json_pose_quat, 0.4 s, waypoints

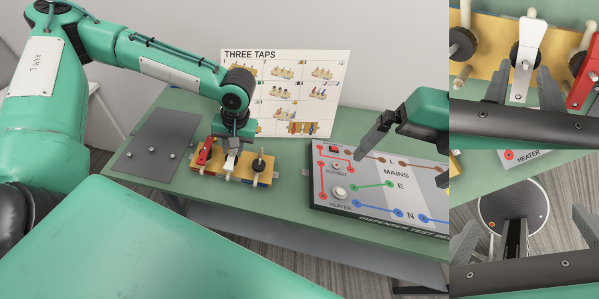R 395 -155 288, 0 0 -100, 0 -100 0, 110. L 440 156 101, -1 1 -100, -20 98 1, 32. Base. Head 25 52. Camera 123 32 546, 55 26 -79, 43 -90 0
{"right": {"position": [0.395, -0.155, 0.288], "rotation": [0.000, 1.000, 0.000, -0.001], "gripper": 0.110}, "left": {"position": [0.440, 0.156, 0.101], "rotation": [0.005, 0.099, -0.995, -0.004], "gripper": 0.032}, "base": [0.000, 0.000, 0.000], "head": [0.441, 0.908]}

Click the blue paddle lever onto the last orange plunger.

{"right": {"rotation": [0.000, 1.000, 0.000, 0.000]}, "left": {"position": [0.456, 0.176, 0.131], "rotation": [0.002, 0.098, -0.995, -0.007]}, "base": [0.000, 0.000, -0.001], "head": [0.435, 0.904]}
